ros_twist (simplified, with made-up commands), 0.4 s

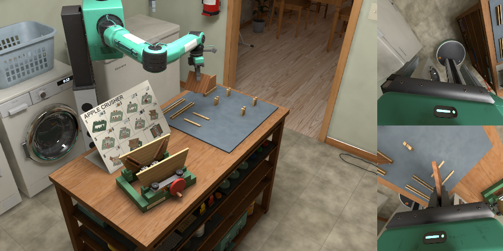R 489 -373 245, 2 -16 -99, 1 -99 16, 7. L 352 279 429, -1 0 -100, 0 -100 0, 110. Base. Camera 69 -2018 1138, 18 80 -58, 98 -22 0

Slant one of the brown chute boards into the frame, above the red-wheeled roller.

right_twist: {linear: {x: -0.085, y: -0.271, z: 0.044}, angular: {x: -0.40, y: 0.07, z: -0.69}}
right_gripper: {position: 0.000}
left_twist: {linear: {x: 0.000, y: 0.000, z: 0.000}, angular: {x: 0.00, y: 0.00, z: 0.00}}
left_gripper: {position: 0.110}
cmd_vel: {linear: {x: 0.000, y: 0.000}, angular: {z: 0.000}}
